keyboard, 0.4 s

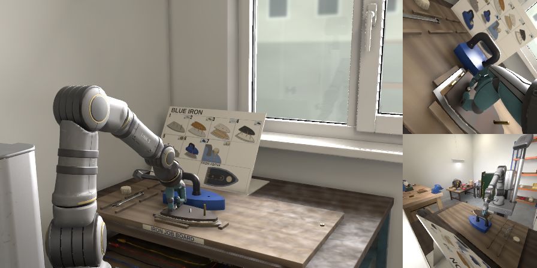R -77 462 1205, 0 100 -1, 42 1 91, 8, tips 14 25 91, 15 54 91, 5 37 62. Base. Camera 498, 0 19 98, 100 1 0

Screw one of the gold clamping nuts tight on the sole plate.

> a1 w2 i1 q15 index -1 0 1
